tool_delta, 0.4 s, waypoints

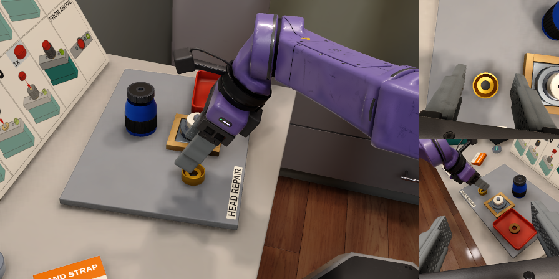R 171 260 850, -54 50 -68, -79 -2 62, 94. L 5 496 579, -46 88 9, 20 0 98, 54. Base. Camera 570, 4 64 77, 100 -6 0

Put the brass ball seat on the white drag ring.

R500500500 L482500535501500499500 B500500500
